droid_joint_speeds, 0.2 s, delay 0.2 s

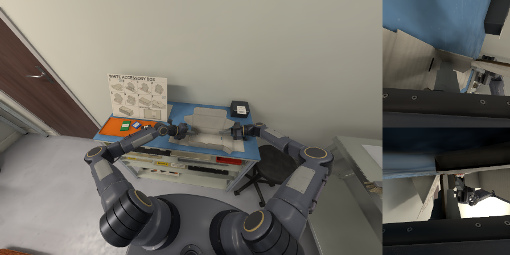R joints 39 76 43 65 10 64 67, 580 -112 42, 1 96 -27, -100 1 0, 2. L joints 56 89 74 99 -79 34 58, 553 71 28, 38 -76 -52, 23 -47 85, 0. Torso joints 544. Base. Head 8 50. Camera 49 11 703, 63 9 -77, 14 -99 0

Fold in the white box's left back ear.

[0.00, 0.00, 0.00, 0.01, 0.00, 0.00, 0.00, 0.98, 0.13, -0.03, 0.01, 0.10, 0.04, 0.02, -0.05, 1.00, -0.001, 0.000, 0.000, 0.00, 0.00, 0.00]
